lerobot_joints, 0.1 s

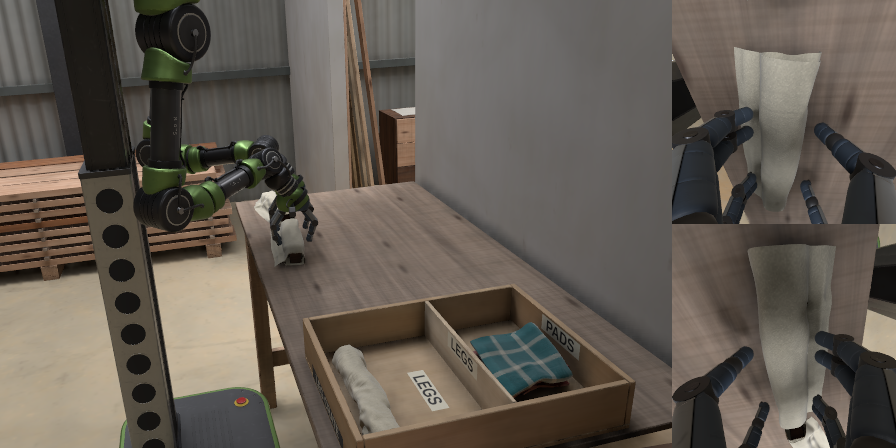R joints -40 -20 119 -25 -69 -128, 340 -43 44, -2 11 -99, -99 12 3, 68, tips 0 -43 146, 12 42 146, -12 42 147. L joints -29 -21 119 -10 -61 -154, 353 68 43, -5 -10 -99, 99 -13 -4, 67, tips 0 43 145, 12 -42 147, -12 -41 147. Torso joints 727. Base. Camera 67 -1649 685, 22 91 -35, 97 -25 -4
{"right_j1.pos": -40.2, "right_j2.pos": -19.7, "right_j3.pos": 118.5, "right_j4.pos": -25.3, "right_j5.pos": -69.4, "right_j6.pos": -127.9, "right_grip.pos": 54, "right_thumb_x.pos": 0.0, "right_thumb_y.pos": -43.0, "right_thumb_z.pos": 145.6, "right_index_x.pos": 11.5, "right_index_y.pos": 41.6, "right_index_z.pos": 146.3, "right_middle_x.pos": -11.5, "right_middle_y.pos": 41.8, "right_middle_z.pos": 146.5, "left_j1.pos": -29.5, "left_j2.pos": -20.8, "left_j3.pos": 119.2, "left_j4.pos": -10.0, "left_j5.pos": -61.4, "left_j6.pos": -153.8, "left_grip.pos": 53, "left_thumb_x.pos": 0.0, "left_thumb_y.pos": 42.6, "left_thumb_z.pos": 145.2, "left_index_x.pos": 11.5, "left_index_y.pos": -41.5, "left_index_z.pos": 146.6, "left_middle_x.pos": -11.5, "left_middle_y.pos": -41.4, "left_middle_z.pos": 146.6, "t1.pos": 727.2, "forward.pos": 0.0, "left.pos": 0.0, "turn_left.pos": 0.0}

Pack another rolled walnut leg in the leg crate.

{"right_j1.pos": -40.0, "right_j2.pos": -19.9, "right_j3.pos": 117.4, "right_j4.pos": -25.5, "right_j5.pos": -68.2, "right_j6.pos": -127.4, "right_grip.pos": 54, "right_thumb_x.pos": 0.0, "right_thumb_y.pos": -42.8, "right_thumb_z.pos": 145.6, "right_index_x.pos": 11.5, "right_index_y.pos": 41.5, "right_index_z.pos": 146.3, "right_middle_x.pos": -11.5, "right_middle_y.pos": 42.4, "right_middle_z.pos": 146.5, "left_j1.pos": -29.7, "left_j2.pos": -20.9, "left_j3.pos": 117.9, "left_j4.pos": -10.3, "left_j5.pos": -60.2, "left_j6.pos": -153.3, "left_grip.pos": 53, "left_thumb_x.pos": 0.0, "left_thumb_y.pos": 42.9, "left_thumb_z.pos": 145.2, "left_index_x.pos": 11.5, "left_index_y.pos": -41.9, "left_index_z.pos": 146.6, "left_middle_x.pos": -11.5, "left_middle_y.pos": -41.8, "left_middle_z.pos": 146.6, "t1.pos": 727.2, "forward.pos": 0.0, "left.pos": -0.2, "turn_left.pos": 0.0}
